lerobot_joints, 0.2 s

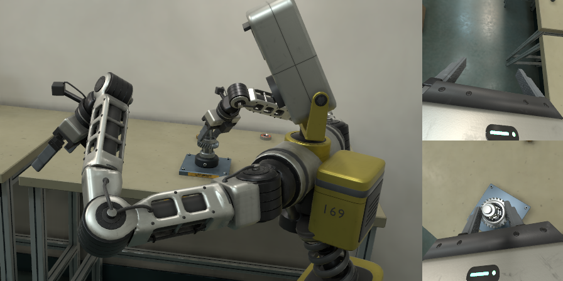R joints 76 66 -63 121 -123 92 68, 485 -318 116, 57 -20 -80, -34 -94 -1, 50. L joints 80 63 -44 116 -116 105 53, 477 336 233, 62 17 -76, 26 -97 0, 110. Torso joints 329. Base. Camera -306 1037 635, 47 -82 -32, -85 -52 8
{"right_j1.pos": 76.0, "right_j2.pos": 66.2, "right_j3.pos": -63.3, "right_j4.pos": 120.6, "right_j5.pos": -123.0, "right_j6.pos": 91.9, "right_j7.pos": 68.3, "right_grip.pos": 46, "left_j1.pos": 80.0, "left_j2.pos": 62.8, "left_j3.pos": -43.6, "left_j4.pos": 115.5, "left_j5.pos": -115.5, "left_j6.pos": 105.3, "left_j7.pos": 52.6, "left_grip.pos": 100, "t1.pos": 329.3, "forward.pos": 0.0, "left.pos": 0.0, "turn_left.pos": 0.0}

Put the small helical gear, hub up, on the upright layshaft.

{"right_j1.pos": 74.7, "right_j2.pos": 66.5, "right_j3.pos": -63.9, "right_j4.pos": 121.2, "right_j5.pos": -124.3, "right_j6.pos": 90.8, "right_j7.pos": 69.1, "right_grip.pos": 36, "left_j1.pos": 80.0, "left_j2.pos": 62.9, "left_j3.pos": -43.6, "left_j4.pos": 115.6, "left_j5.pos": -115.5, "left_j6.pos": 105.3, "left_j7.pos": 52.6, "left_grip.pos": 100, "t1.pos": 329.3, "forward.pos": -0.2, "left.pos": 0.1, "turn_left.pos": 0.0}
